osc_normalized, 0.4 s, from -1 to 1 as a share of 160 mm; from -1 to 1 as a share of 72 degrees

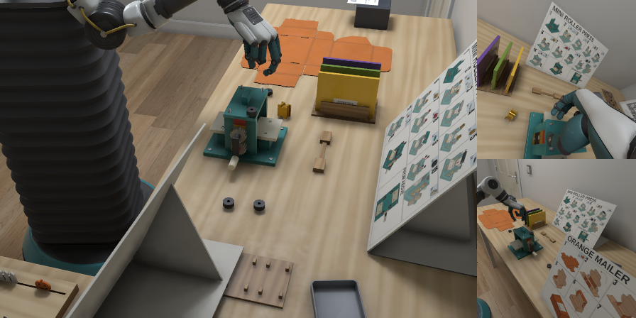R 564 -287 170, 0 1 -100, 78 -63 -1, 30, tips 14 24 124, 23 70 126, 6 70 125, -10 40 66, -22 39 60. Base. Camera 521 -1348 720, -1 79 -61, 100 0 -1

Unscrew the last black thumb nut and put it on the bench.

[-0.053, -0.295, 0.011, -0.002, -0.005, -0.415, 0.37, 0.000, 0.000, 0.000, 0.000, 0.000, 0.000, 0.000, 0.000, 0.000, 0.000, 0.000, 0.000, 0.000, 0.000, 0.000, 0.000, 0.000, 0.000]
